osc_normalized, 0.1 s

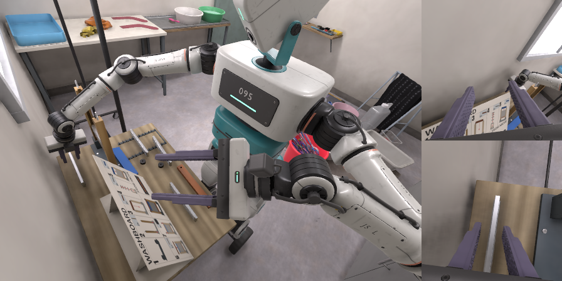R 579 -517 64, 10 -27 -96, -99 8 -12, 38. L 479 67 499, 52 -77 -38, -56 -64 52, 62. Base. Camera 596 261 832, -55 -44 -71, -71 69 13

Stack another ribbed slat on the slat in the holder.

[-0.001, -0.004, -0.047, 0.000, 0.000, 0.000, 0.40, 0.000, 0.000, 0.000, 0.000, 0.000, 0.000, 0.03, 0.000, 0.000, 0.000]
